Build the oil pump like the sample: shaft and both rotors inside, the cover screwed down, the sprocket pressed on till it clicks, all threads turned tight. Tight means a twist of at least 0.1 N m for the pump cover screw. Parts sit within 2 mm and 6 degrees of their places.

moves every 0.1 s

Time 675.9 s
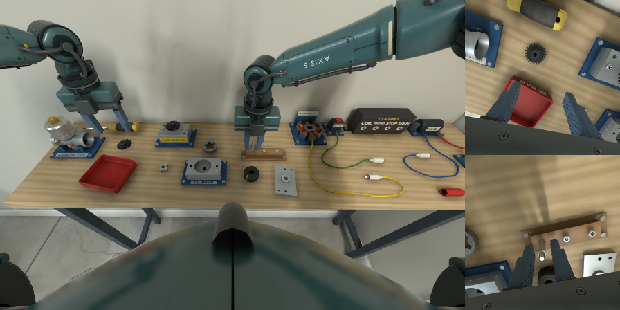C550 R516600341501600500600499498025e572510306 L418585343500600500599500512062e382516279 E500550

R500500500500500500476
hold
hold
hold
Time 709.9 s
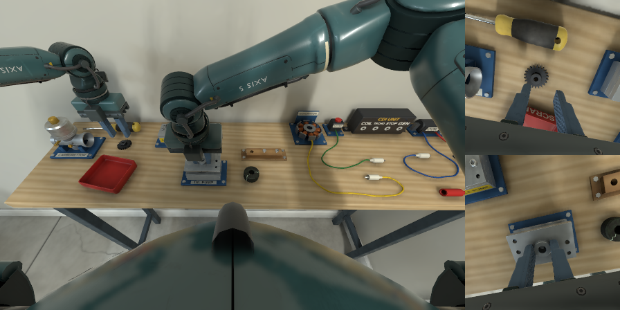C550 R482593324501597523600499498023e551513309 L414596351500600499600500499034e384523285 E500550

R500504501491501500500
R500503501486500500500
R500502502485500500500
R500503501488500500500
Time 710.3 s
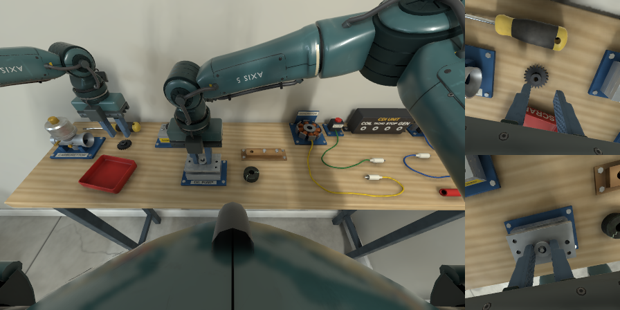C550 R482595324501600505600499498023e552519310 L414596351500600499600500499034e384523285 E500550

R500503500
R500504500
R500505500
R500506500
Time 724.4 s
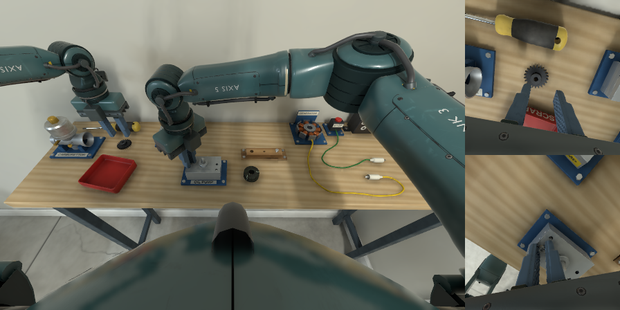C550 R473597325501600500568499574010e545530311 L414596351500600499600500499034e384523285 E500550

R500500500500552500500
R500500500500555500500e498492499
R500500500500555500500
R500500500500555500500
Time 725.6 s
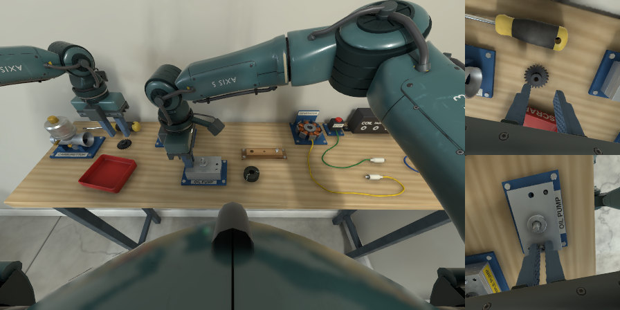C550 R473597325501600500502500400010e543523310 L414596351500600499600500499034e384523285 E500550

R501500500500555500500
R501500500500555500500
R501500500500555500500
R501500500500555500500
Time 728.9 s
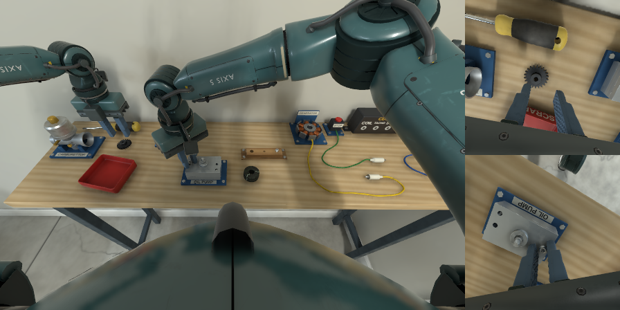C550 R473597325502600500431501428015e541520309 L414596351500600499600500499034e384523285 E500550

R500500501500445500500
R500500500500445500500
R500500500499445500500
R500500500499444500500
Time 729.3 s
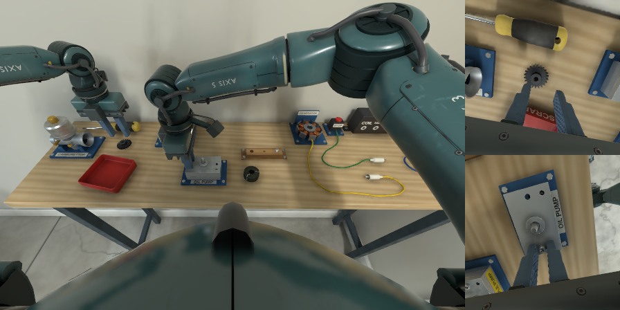C550 R473597325502600500506500400015e543524310 L414595351500600499600500499034e384523285 E500550

R500500500500445500500
R500500500500445500500e501504501
R500500500500445500500
R500500500500445500500
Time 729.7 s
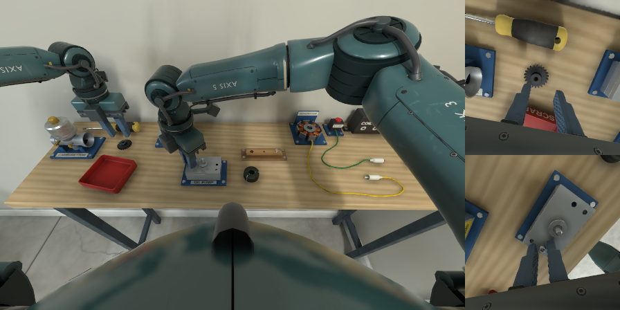C550 R473598325502600500578499437015e543527311 L414596351500600499600500499034e384523285 E500550

R500500500500444500500
R500499500500445500500
R500500500500446500500
R500500500500445500500
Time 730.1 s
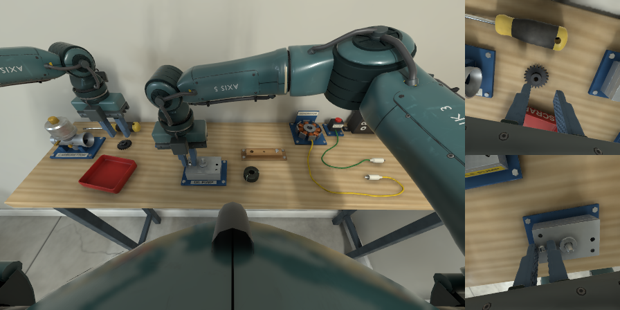C550 R473598325502600500599498514015e544529311 L414596351500600499600500499034e384523285 E500550

R500500500500444500500
R500500500500445500500
R500500500500453500486
R500500500500491500500e499498500
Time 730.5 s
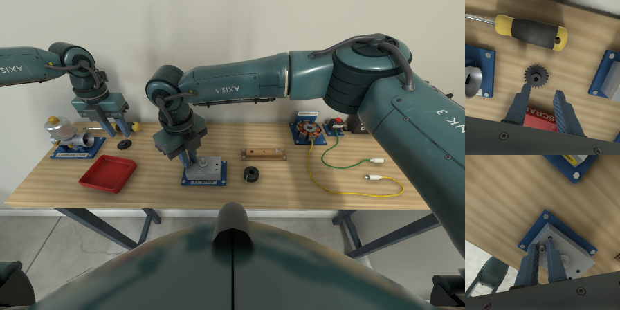C550 R473598325501600500559499581011e545531312 L414596351500600499600500499034e384523285 E500550

R500500500500532500500
R500500500500552500500
R500500500500555500500
R500500500500555500500
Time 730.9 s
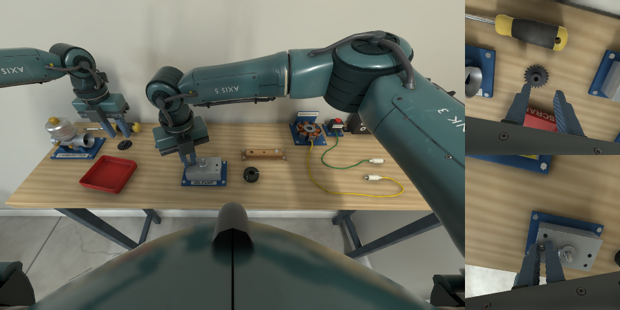C550 R473598325501600500595499531010e544530311 L414596351500600499600500499034e384524285 E500550

R500500500500555500500e497494499
R500500500500554500500
R500500500500555500500
R500500500500555500500
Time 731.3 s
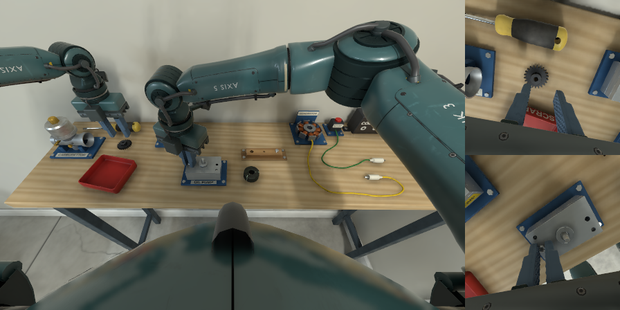C550 R473598325501600500587499451010e544527311 L414596351500600499600500499034e384523285 E500550

R500500500500556500500e498491498
R500500500500556500500
R500500500500555500500
R500500500500555500500
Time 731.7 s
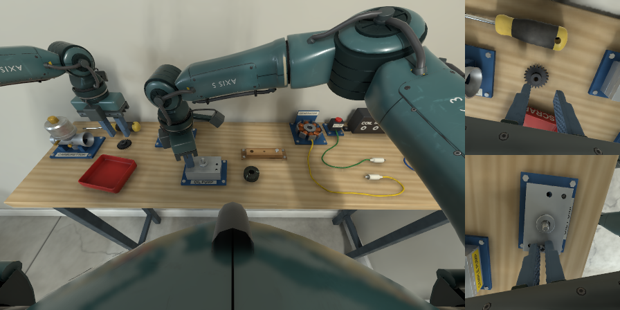C550 R473597325502600500522500402010e543524310 L414596351500600499600500499034e384523285 E500550

R500500500500555500500
R500500500500555500500
R501500500500555500500
R501501500500555500500
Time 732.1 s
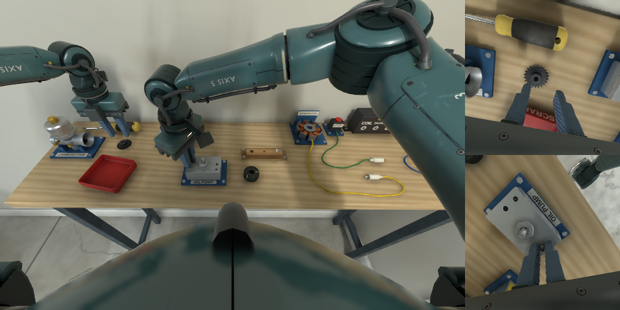C550 R473597325501600500444501417010e542521310 L414596351500600499600500499034e384523285 E500550

R501501500500556500500
R500501500500555500500e495488496
R500501500500555500500
R501501500500555500500
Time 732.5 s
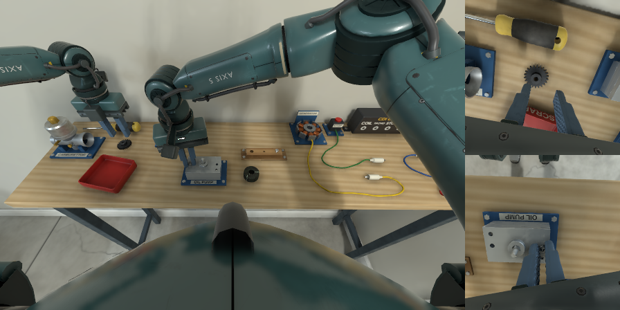C550 R473597325501600500401501486010e540517308 L414596351500600499600500499034e384523285 E500550

R501501500500555500500
R501501500500555499500
R501501500500555499500
R501501500500554500500
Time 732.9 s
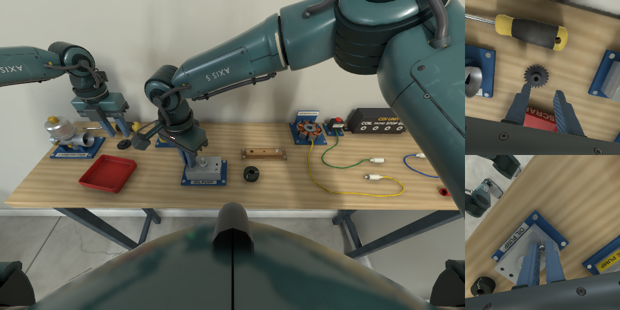C550 R473597325501600500423501563010e538513306 L414596351500600499600500499034e384523285 E500550

R501501500500555500500
R501501500500555499500
R501501500500551499500
R501501500500532500500
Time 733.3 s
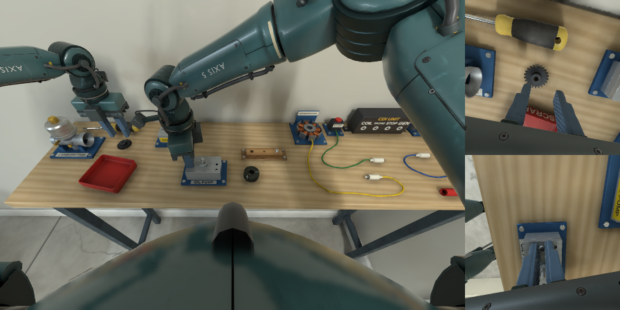C550 R473597325501600500492500600010e535508304 L414596351500600499600500499034e384523285 E500550

hold
hold
hold
R500500500500500500500
hold
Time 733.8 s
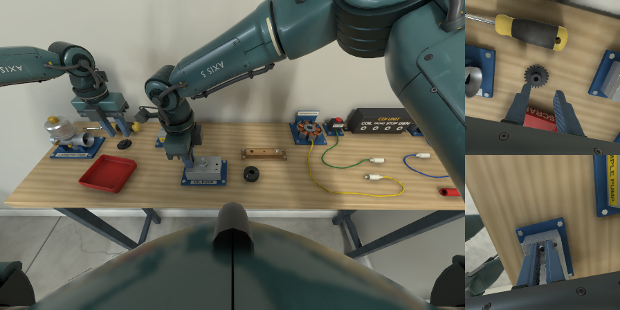C550 R473597325501600500503500600010e535507303 L414596351500600499600500499034e384523285 E500550

hold
hold
R501500500500476499510
R501501500500453499506
R500501500500445500500
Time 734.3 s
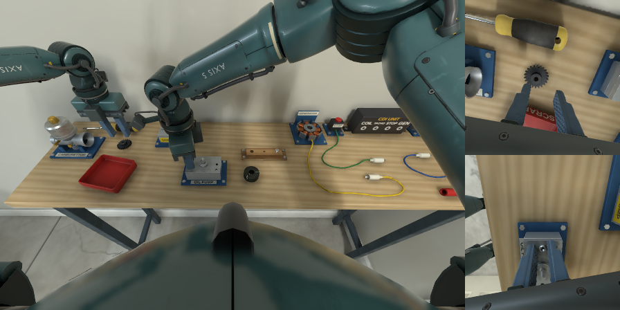C550 R473598325502600500469501595016e536510305 L414596351500600499600500499034e384523285 E500550

R499500500500446500500
R500499500500445500500
R500500500500445500500
R500500500500445500500
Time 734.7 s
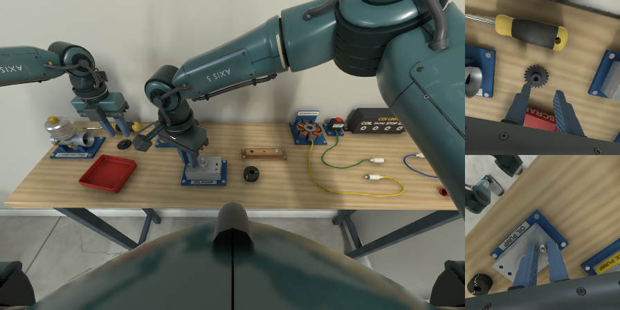C550 R473598325502600500409501541016e539515307 L414596351500600499600500499034e384523285 E500550

R500500500500446500500
R500500500500445500500
R500500500500444500500
R499500500500445500500
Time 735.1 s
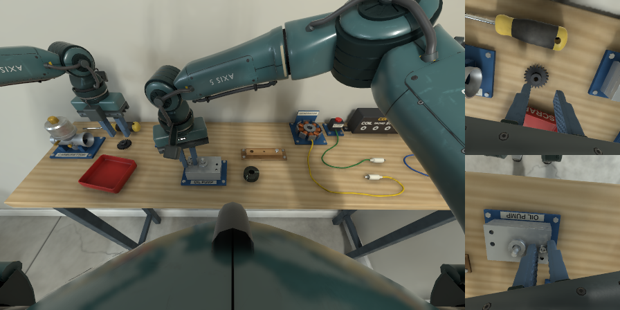C550 R473598325502600500404502471016e541519309 L414596351500600499600500499034e384523285 E500550

R500500500500445500500
R500500500500445500500
R500500500500445500500e502504501
R500500500499445500500
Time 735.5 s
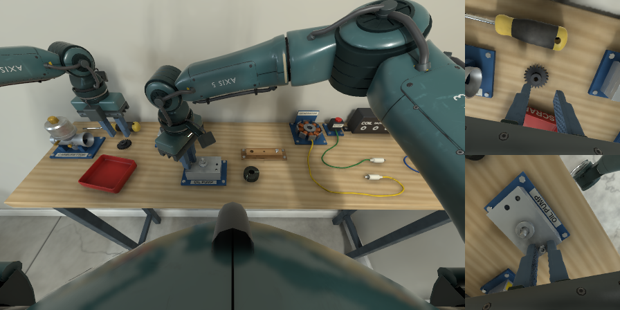C550 R473598325501600500466501406016e542522310 L414596351500600499600500499034e384523285 E500550

R500499500500445500500
R500500500500445500500
R500500500500445500500
R500500500500445500500
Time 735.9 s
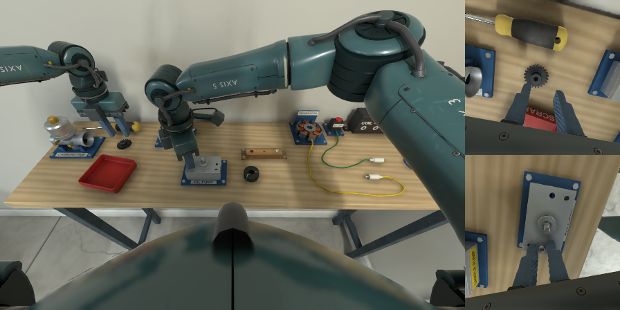C550 R473597325502600500537500407016e543525311 L414595351500600499600500499034e384523285 E500550

R500500500500445500500
R500500500500445500500
R500500500500445500500
R500500500500445500500
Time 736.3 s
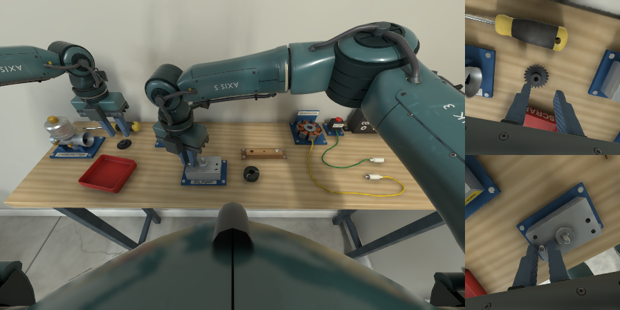C550 R473597325501600500597499474016e544528311 L414596351500600499600500499034e384523285 E500550

R500500500500444500500e501501500
R500500500500445500500
R500500500500445500500
R500500500500445500500
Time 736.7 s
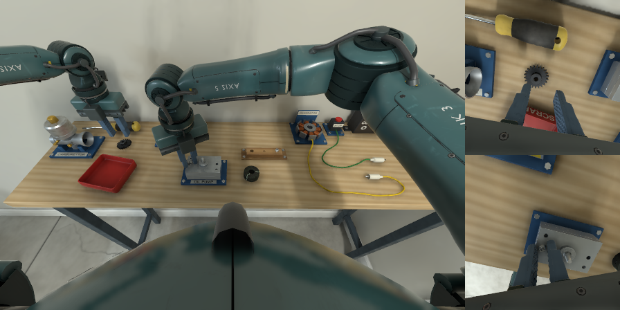C550 R473597325501600500584499554016e545529311 L414595351500600499600500499034e384523285 E500550

R500500500500453500485
R499500500500491500500
R500500500500533500500
R500500500500552500500
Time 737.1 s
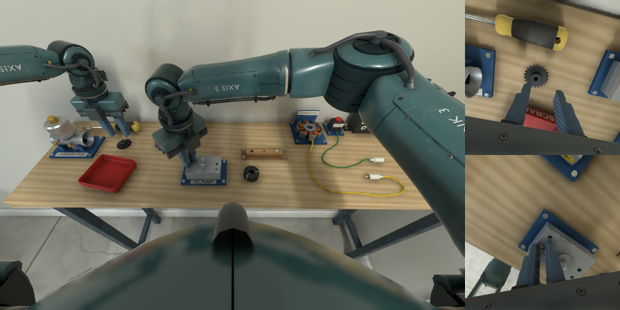C550 R473597325501600500575499566009e545530311 L414595351500600499600500499034e384523285 E500550

R500500500500554500500
R500500500500555500500
R500500500500555500500e498492499
R500501501500556500500
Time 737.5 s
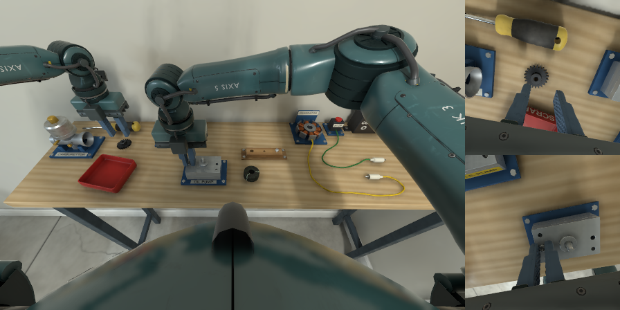C550 R473597325501600500600499491009e544528311 L414595351500600499600500499034e384523285 E500550

R500501501500556500500
R500501500500555500500
R501501500500554500500
R501501500500555500500
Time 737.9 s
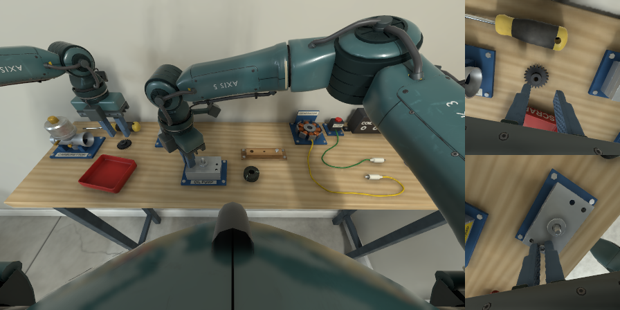C550 R473597325501600500560500420009e544526311 L414596351500600499600500499034e384523285 E500550

R501501500500555500500
R501501500499555500500
R501501500499556499500e495492498
R501501500500555499500
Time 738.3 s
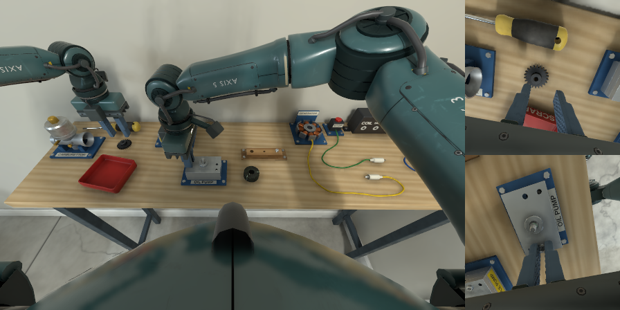C550 R473597325501600500481500402009e543523310 L414596351500600499600500499034e384523285 E500550

R501501500500554499500
R501501500500555500500
R501501499500555500500
R501501499500555499500
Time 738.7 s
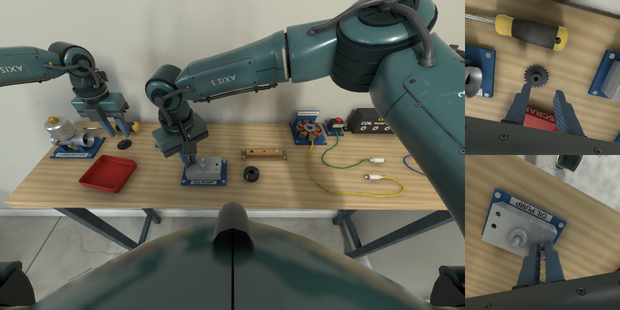C550 R473597325501600500421501438009e542520309 L414596351500600499600500499034e384523285 E500550

R501501499500554499500
R501501499500555500500e495489496
R501501499500555500500
R501501499499555500500
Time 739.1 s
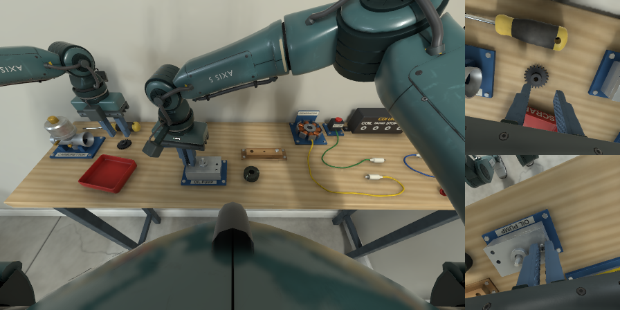C550 R473597325501600501403501526009e540515308 L414596351500600499600500499034e384523285 E500550

R500501499499555500500
R500501499500555499500
R500502499500555499500
R500502499500555500500
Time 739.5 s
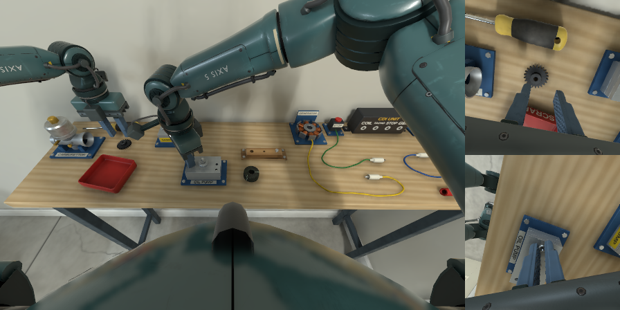C550 R473597325502600500454500589009e537511306 L414596351500600499600500499034e384523285 E500550

R500502500500551500500
R500502500500532500500
hold
hold
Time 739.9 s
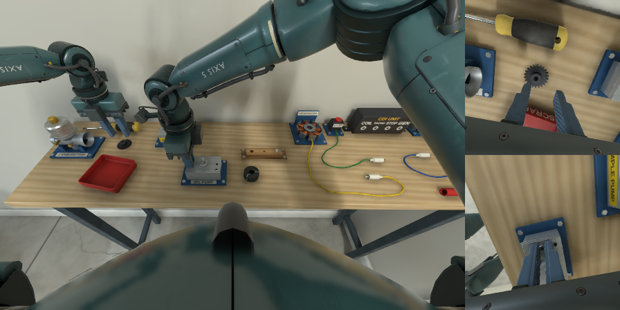C550 R473597325501600500502500600009e535508304 L414596351500600499600500499034e384523285 E500550

hold
R500500500500500500500
hold
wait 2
R500501500500476500510
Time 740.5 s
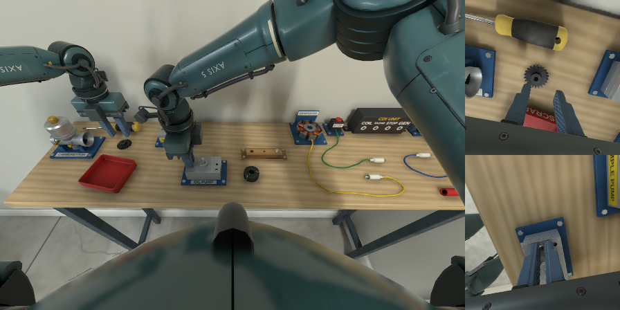C550 R473597325502600500498500600009e535508304 L414596351500600499600500499034e384523285 E500550

R500501500500453500506
R500501500499445500500
R500500500500445500500
R500500500500445500500
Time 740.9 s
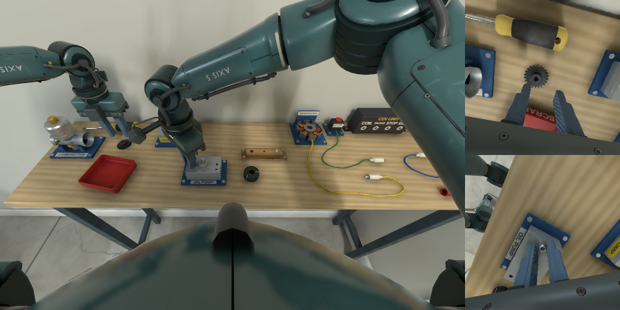C550 R473597325502600500426501567015e538513307 L414596351500600499600500499034e384523285 E500550

R500500500500444500500
R500500501500445500500
R500500500500445500500
R500500500500445500500
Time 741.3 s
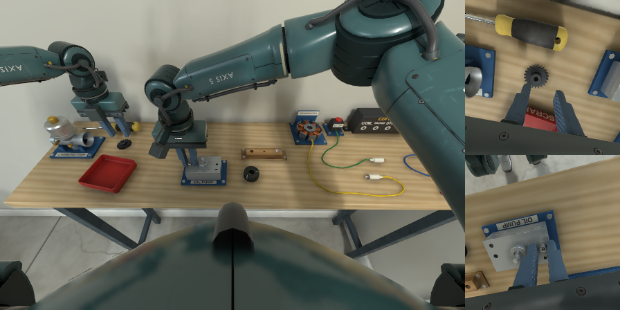C550 R473597325502600500400502491015e541518309 L414596351500600499600500499034e384523285 E500550

R499500499500445500500
R500500500500445500500
R500500500500445500500
R500500500500444500500
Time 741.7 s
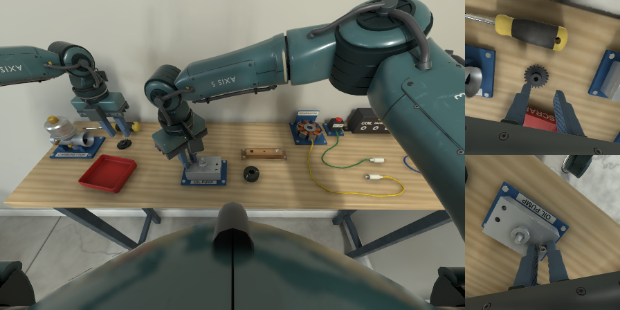C550 R473597325502600501440501420015e542522310 L414596351500600499600500499034e384523285 E500550

R500500500499444500500
R500500500500445500500e502504501
R500500500500446500500
R500500500500445500500
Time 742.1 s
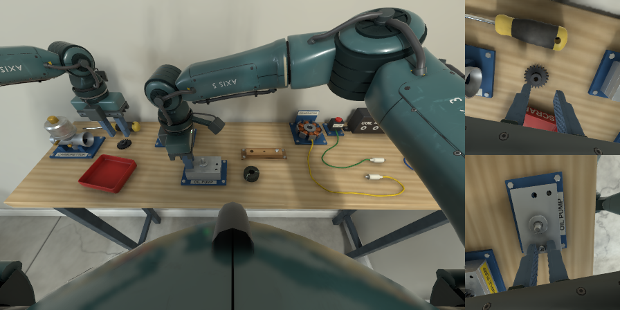C550 R473597325502600500519500402015e543524310 L414596351500600499600500499034e384523285 E500550

R500500500500444500500
R500500500500445500500
R500500500500445500500
R500500500500446500500
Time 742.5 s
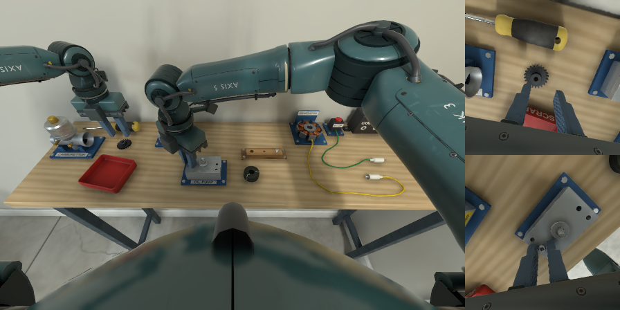C550 R473597325501600500585499448015e544527311 L414596351500600499600500499034e384523285 E500550

R500500500500445500500
R500500500500445500500
R500500500500445500500
R500500500500445500500e500500500
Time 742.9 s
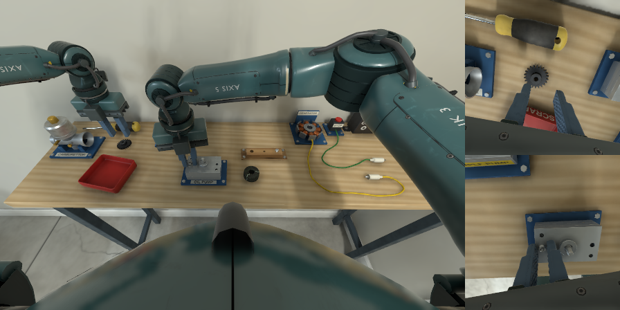C550 R473597325501600500596499527015e545530311 L414596351500600499600500499034e384523285 E500550

R500500500500444500500
R499500500500445500500
R500500500500452500485
R500500500500491500500
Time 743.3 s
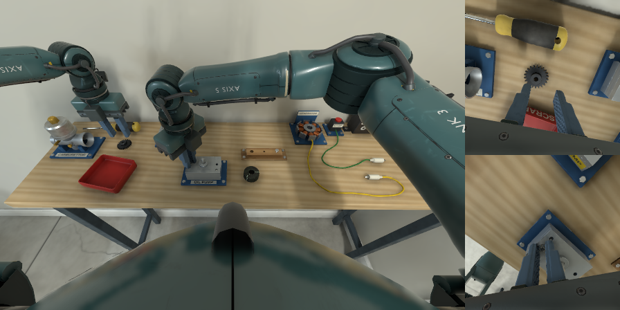C550 R473598325501600500557499582011e545531311 L414596351500600499600500499034e384523285 E500550

R500500500500532499500
R500500500500551499500
R500500500500555500500
R500500500500555500500
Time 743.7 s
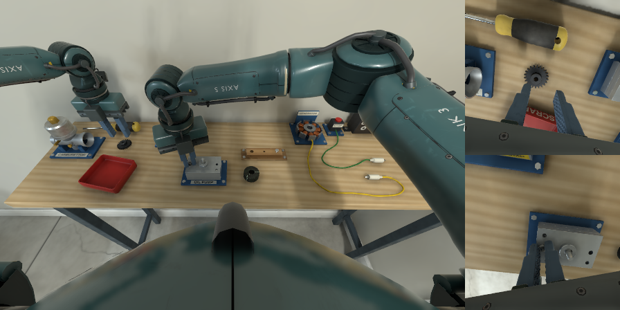C550 R473598325501600500594499534009e544530311 L414596351500600499600500499034e384523285 E500550

R500500500500556500500
R500500500500556500500
R500500500500555500500e498493499
R500500500500554500500
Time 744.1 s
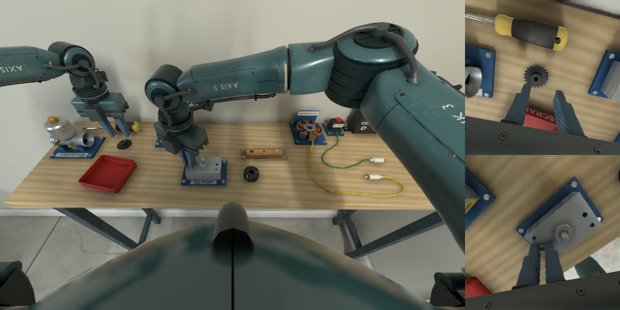C550 R473597325501600500588499452009e544528311 L414596351500600499600500499034e384523285 E500550

R500500500500555500500
R500500500500555500500
R500500500500554500500
R500500500500555500500
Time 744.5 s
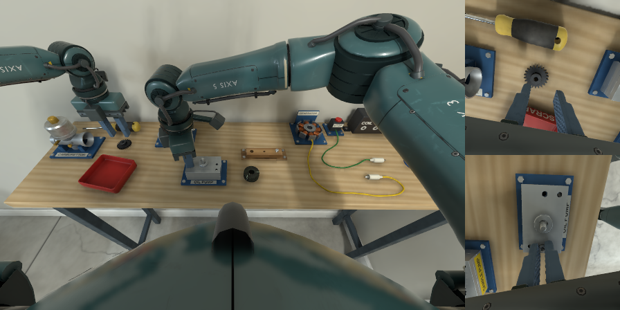C550 R473597325501600500515500401009e543526311 L414596351500600499600500499034e384523285 E500550

R501500500500555500500
R501500500500555500500e497490498
R501500500500554500500
R500500500500555499500
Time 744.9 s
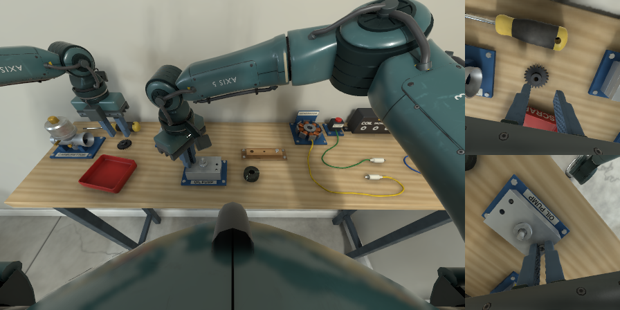C550 R473598325501600500445501416009e543522310 L414596351500600499600500499034e384523285 E500550

R500500500500555499500
R500500500500555500500
R501500500500555500500
R501500500500554500500
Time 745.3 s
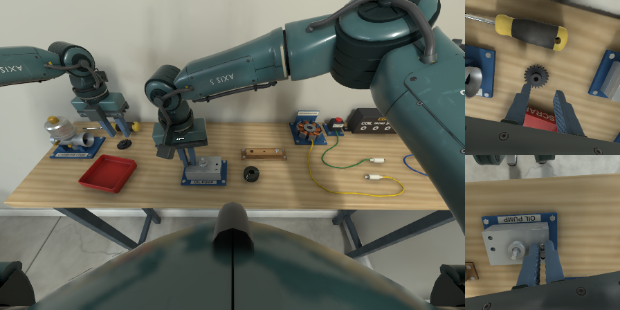C550 R473597325501600500400501494009e541519309 L414596351500600499600500499034e384523285 E500550

R501501500500554500500
R500501500500555500500
R500501500500555500500e493488495
R500501500500555500500
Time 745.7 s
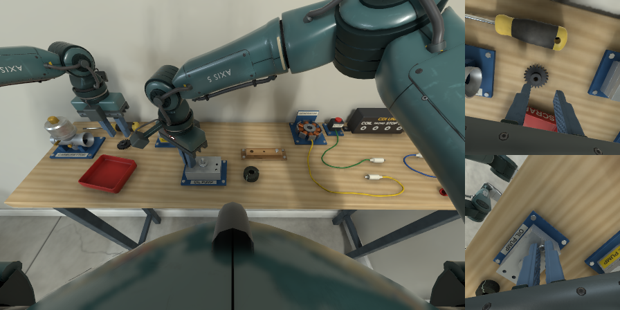C550 R473597325501600500421501561009e539515307 L414596351500600499600500499034e384523285 E500550

R501501500500556500500
R501501500500555500500
R501501500500551499500
R500501500500532499500
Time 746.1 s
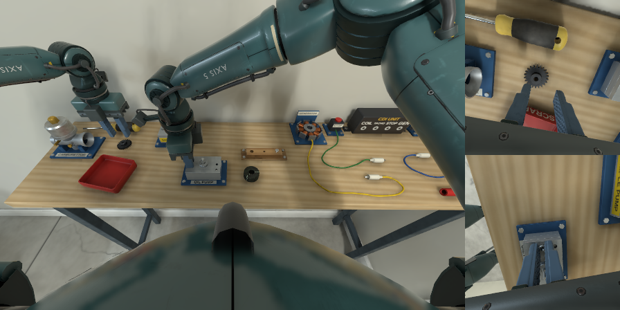C550 R473597325501600500496500600009e537510305 L414596351500600499600500499034e384523285 E500550

R500501500500512500500
hold
hold
R500501500500476500510
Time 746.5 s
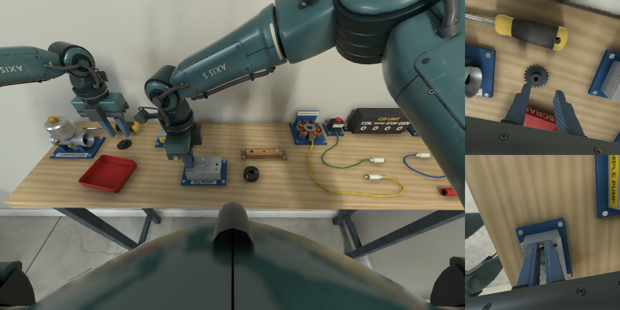C550 R473597325501600500496500600009e536509305 L414596351500600499600500499034e384523285 E500550

R500501500500453500506
R500501500500445500500
R500499500500444500500
R500499500500445500500
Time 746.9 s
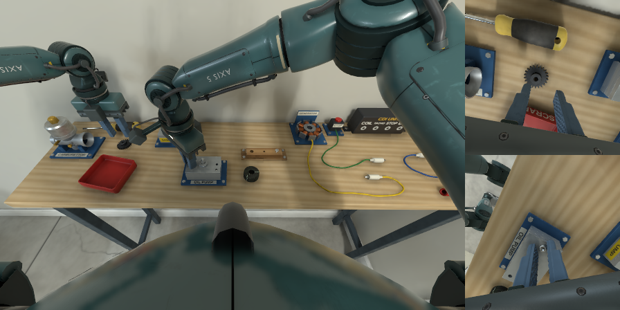C550 R473598325501600500424501565015e539514307 L414596351500600499600500499034e384523285 E500550

R500500500500446500500
R500500500500446500500
R500499500500445500500
R500500500500444500500
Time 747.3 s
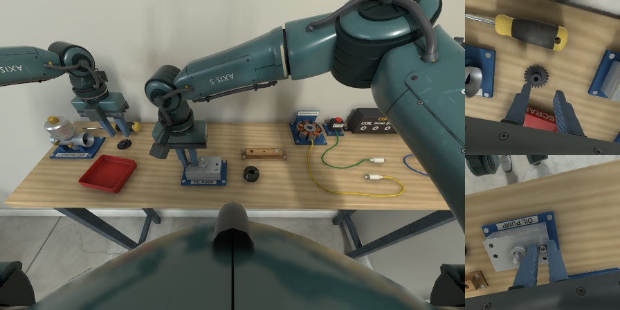C550 R473597325502600500401502489015e541519309 L414596351500600499600500499034e384523285 E500550

R500500501500445500500
R499500500500444500500
R500500500500445500500
R500500500500445500500
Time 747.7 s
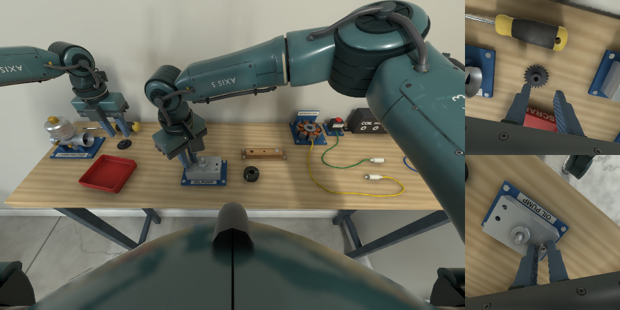C550 R473598325502600500441501419015e542523310 L414596351500600499600500499034e384523285 E500550

R500500500500445500500e502504501
R500500500500444500500
R500500500500445500500
R500500500500445500500
